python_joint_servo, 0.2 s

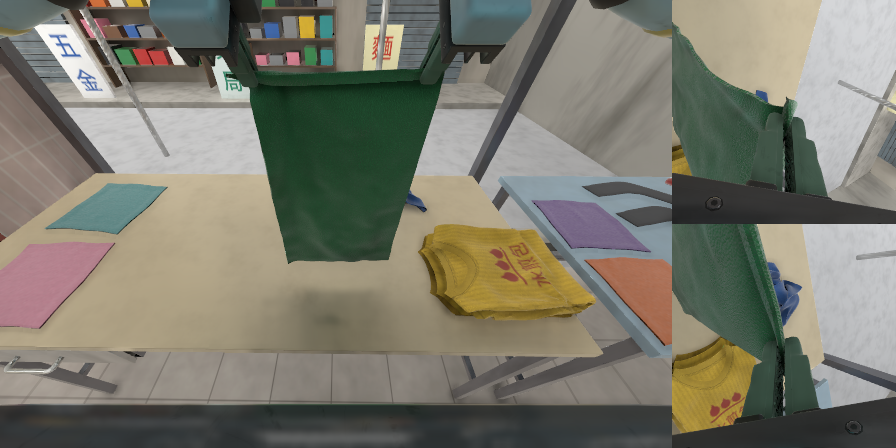R joints 130 29 -68 103 78 -107 -20, 493 -121 1333, 64 0 -77, 77 0 64, 4. L joints 131 28 -69 103 80 -106 -19, 490 113 1330, 64 -1 -77, 77 -1 64, 4. Torso joints 475. Base. Head 0 45. Camera 148 0 1398, 71 0 -71, 0 -100 0
right.servo_j([2.276, 0.505, -1.181, 1.804, 1.368, -1.860, -0.350])
right.gripper.move(0.004)
left.servo_j([2.291, 0.496, -1.204, 1.804, 1.388, -1.844, -0.338])
left.gripper.move(0.004)
torso.move(0.475)
base.move(0.000, 0.000, 0.000)
head.move(0.000, 0.785)

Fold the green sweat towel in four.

right.servo_j([2.277, 0.505, -1.182, 1.802, 1.365, -1.861, -0.354])
right.gripper.move(0.000)
left.servo_j([2.291, 0.497, -1.205, 1.804, 1.386, -1.845, -0.336])
left.gripper.move(0.002)
base.move(-0.002, 0.028, 0.002)
head.move(0.000, 0.786)
